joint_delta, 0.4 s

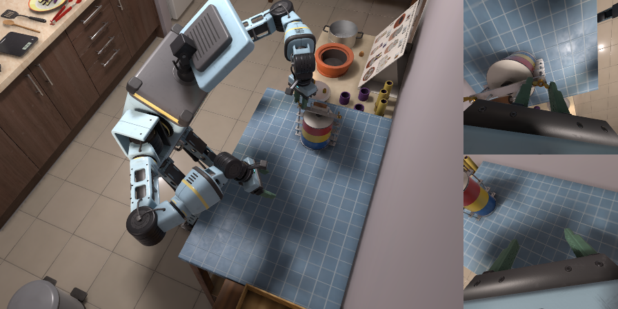R joints 123 62 -84 128 -104 64 35, 505 -193 204, 51 35 -78, 57 -82 1, 92. L joints 137 44 -97 106 -76 92 -59, 489 205 206, 0 0 -100, -86 51 0, 32. Torso joints 385. Base. Camera 760 -824 1376, -30 49 -82, 91 41 -9

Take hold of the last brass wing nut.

R501500501500501501500500 L483501523499495512209512 B500500500
